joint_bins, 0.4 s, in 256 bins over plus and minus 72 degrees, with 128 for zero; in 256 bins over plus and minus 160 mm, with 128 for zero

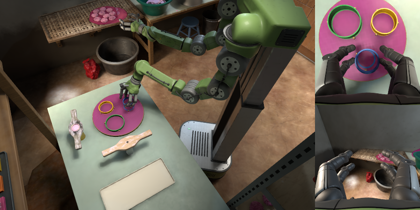R joints 12 -7 45 59 103 24 -26, 707 -412 281, 86 -52 0, -52 -86 0, 69, tips 18 -43 147, 18 43 146, -18 42 146, -18 -42 146. L joints -21 3 30 67 122 103 -62, 588 120 73, 38 32 -87, 64 -77 0, 56, tips 18 36 146, 18 -36 147, -18 -38 147, -18 38 147. Torso joints 774. Base. Camera 264 848 1071, 10 -59 -80, -98 -17 0

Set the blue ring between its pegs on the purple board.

128 128 128 128 128 128 128 142 128 128 128 128 128 128 128 128 128 128 128 128 129 129 123 126 131 120 134 115 128 128 128 128 128 128 128 128 128 128 127 128 128 128 128 128
